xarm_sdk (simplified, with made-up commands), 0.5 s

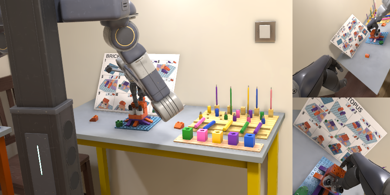R 441 -134 94, 0 0 -100, 99 -14 0, 15, tips 16 26 124, 16 67 126, 6 45 63, -10 43 56, -22 42 51. L 401 321 312, 0 0 -100, -82 57 -1, 12, tips 15 -28 124, 16 -67 126, 6 -43 74, -10 -40 66, -21 -39 59. Base. Camera -1179 -675 600, 92 29 -27, 28 -96 -7
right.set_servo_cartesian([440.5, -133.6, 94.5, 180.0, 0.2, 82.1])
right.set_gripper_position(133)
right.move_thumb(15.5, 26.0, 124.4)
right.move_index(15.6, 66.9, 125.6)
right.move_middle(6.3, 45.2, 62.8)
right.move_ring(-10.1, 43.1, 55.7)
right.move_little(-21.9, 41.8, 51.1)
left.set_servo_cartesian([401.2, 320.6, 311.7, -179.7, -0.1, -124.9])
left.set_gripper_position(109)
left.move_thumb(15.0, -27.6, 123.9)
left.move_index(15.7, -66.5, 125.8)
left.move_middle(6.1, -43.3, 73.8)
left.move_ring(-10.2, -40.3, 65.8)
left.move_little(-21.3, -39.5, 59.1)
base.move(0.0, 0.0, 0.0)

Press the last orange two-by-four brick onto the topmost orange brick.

right.set_servo_cartesian([438.2, -131.6, 93.1, 180.0, -0.3, 82.9])
right.set_gripper_position(4)
right.move_thumb(17.0, 45.0, 119.5)
right.move_index(18.1, 49.4, 120.4)
right.move_middle(6.3, 44.4, 62.7)
right.move_ring(-10.2, 43.4, 55.5)
right.move_little(-21.4, 41.0, 51.3)
left.set_servo_cartesian([401.3, 320.5, 311.7, -179.7, -0.1, -124.9])
left.set_gripper_position(111)
left.move_thumb(15.1, -27.7, 123.9)
left.move_index(15.5, -66.5, 125.8)
left.move_middle(6.6, -43.2, 74.1)
left.move_little(-21.0, -39.5, 59.3)
base.move(0.0, -0.1, 0.0)
